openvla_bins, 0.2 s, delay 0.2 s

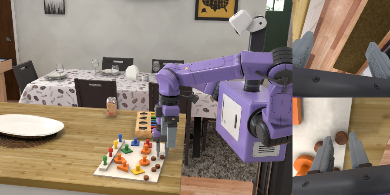R 77 269 1591, -2 96 29, 100 -1 7, 30. L 74 135 1118, -2 96 29, 13 29 -95, 94. Base. Camera 757, 2 -96 -29

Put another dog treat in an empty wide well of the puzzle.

128 128 128 128 128 128 0 128 128 128 128 128 128 255 128 128 128
